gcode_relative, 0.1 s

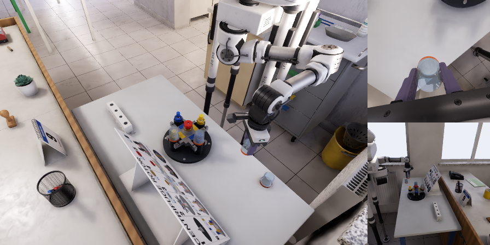R 530 303 151, 0 1 -100, -68 -73 -1, 41. Base. Camera 1035 432 774, -51 -44 -74, -68 74 2

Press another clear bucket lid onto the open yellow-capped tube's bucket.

G91 G1 X-1.4 Y-18.2 Z10.8 A0.0 B0.0 C0.0 S31.2
